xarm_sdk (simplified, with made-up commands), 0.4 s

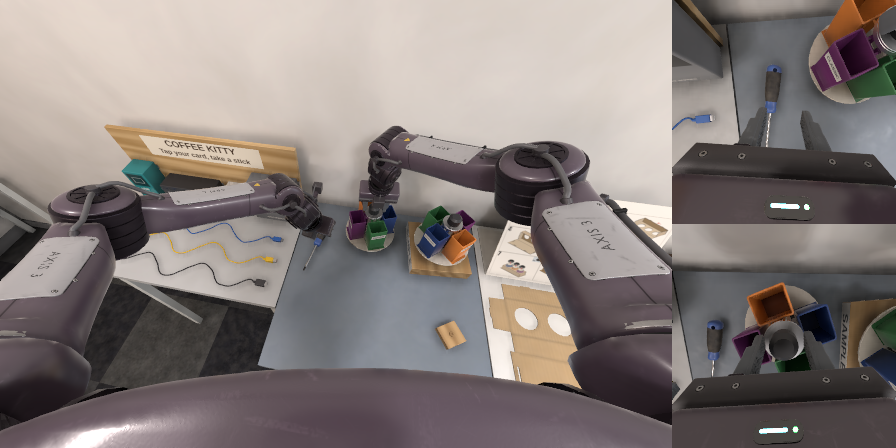R 646 -131 156, 20 -2 -98, -9 -100 0, 50. L 578 42 134, 39 -16 -91, -37 -93 1, 44. Base. Camera 131 -1 791, 58 -1 -82, -1 -100 0
right.set_servo_cartesian([645.7, -130.6, 156.3, 179.8, -11.7, -5.2])
right.set_gripper_position(389)
left.set_servo_cartesian([578.5, 41.8, 134.2, 179.6, -24.8, -21.7])
left.set_gripper_position(339)
base.move(0.0, 0.0, 0.0)

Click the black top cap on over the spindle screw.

right.set_servo_cartesian([650.1, -131.1, 183.3, 179.8, -11.7, -5.2])
left.set_servo_cartesian([578.4, 41.7, 134.0, 179.7, -24.7, -21.8])
base.move(-0.1, -0.2, 0.0)
